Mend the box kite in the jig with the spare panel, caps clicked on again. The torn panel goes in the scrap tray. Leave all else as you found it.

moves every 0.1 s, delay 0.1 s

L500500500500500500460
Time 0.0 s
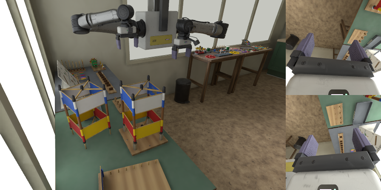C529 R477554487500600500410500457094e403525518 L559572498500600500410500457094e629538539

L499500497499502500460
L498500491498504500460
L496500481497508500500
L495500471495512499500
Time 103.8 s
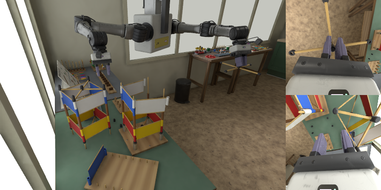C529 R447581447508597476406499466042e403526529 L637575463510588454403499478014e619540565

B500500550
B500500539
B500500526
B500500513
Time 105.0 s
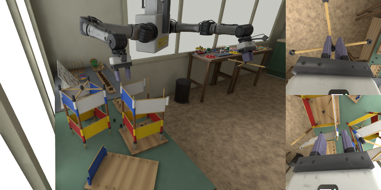C529 R474581432511596476411499454042e419526507 L660576485518588457408499461014e624540582

R481508450497517501500
R480508447497518501500e516509471
R479509447497518502500e519510469
R479509447497518502500e522509468
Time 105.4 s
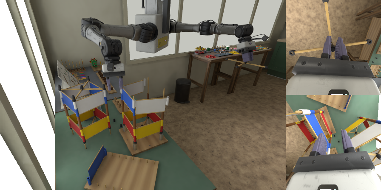C529 R465585410503596471403497477042e424528497 L660575485518588457408499461014e624539583

R479509448496519502500e524510468
R480509450496519501500
R482514455496519501500
R484520463497518502500
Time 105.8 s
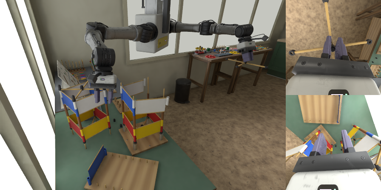C529 R456589389493594468400494505042e434533483 L660575485518588457408499461014e624539583

R486531471497514502500
R488542478498508501500
R490551487
R493555495
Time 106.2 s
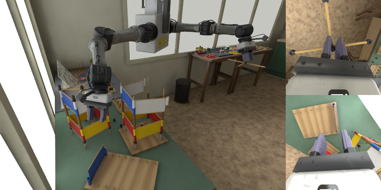C529 R451604378486593467403493522042e446539472 L660576485518588457408499461014e624539583

R496556502
R498555506
R498553508
R498549507
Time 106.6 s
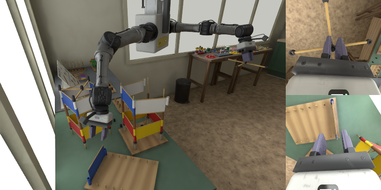C529 R449625378486593467403493522042e455545466 L660575485518588457408499461014e624539582

R498536505
R499522503
R499510502
hold
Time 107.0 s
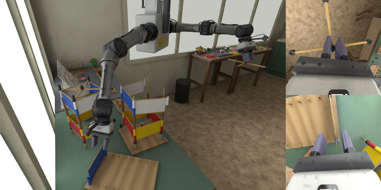C529 R448642381486593467403493522042e462551462 L660575485518588457408499461014e624539582

hold
hold
R500505500
R500510500
R499515500
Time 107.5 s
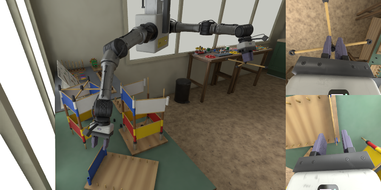C529 R448643381486593467403493522042e463552462 L659575485518588457408499461014e624539582

R498517500
R499515500500501500500
R499512500
R499507500
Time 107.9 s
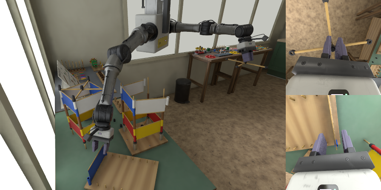C529 R448649381486593467403493522042e468558461 L660576485518588457408499461014e624539583

hold
hold
R501500499500500500460
R500500500500500500460
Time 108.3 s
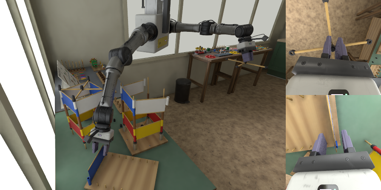C529 R448651381486593467403493523042e469560461 L660575485518588457408499461014e624539582

R500500500500500500460
hold
R500500500500500500460
hold
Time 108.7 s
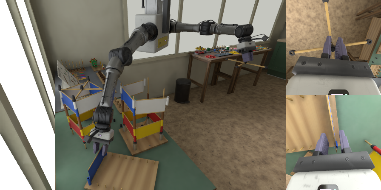C529 R448651381486593467403493523027e469560461 L660575485518588457408499461014e624539583

hold
hold
hold
hold
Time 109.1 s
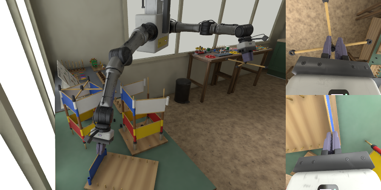C529 R448651381486593467403493523002e469560461 L660575485518588457408499461014e624539583

R500499500
R500496500
R500492500
R500488500
R499485500
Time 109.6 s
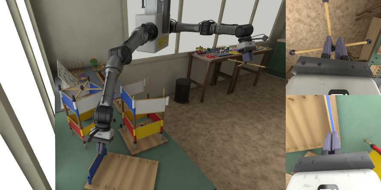C529 R448649381486593467403493523002e468558461 L660575485518588457408499461014e624539583

R500487500
R500490500
R500494500
hold
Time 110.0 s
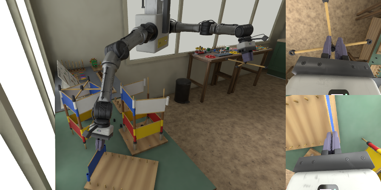C529 R448644381485593467403493523002e464553462 L660576485518588457408499461014e624539582

hold
hold
R501494499
R502485498
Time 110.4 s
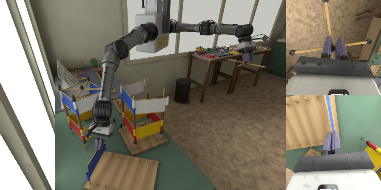C529 R448643381486593467403493523002e464553462 L660575485518588457408499461014e624539583

R502470496
R503459495
R503451494
R504448494
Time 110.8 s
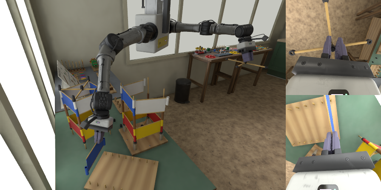C529 R449632379485593467403493523002e457547465 L660575485518588457408499461014e624539583

R504447494
R504447494
R504447493
R504447493
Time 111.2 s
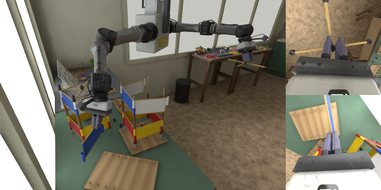C529 R450606376485593467403493523002e450540469 L660576485518588457408499461014e624539583

R505447494
R506448495
R508448497
R511449501
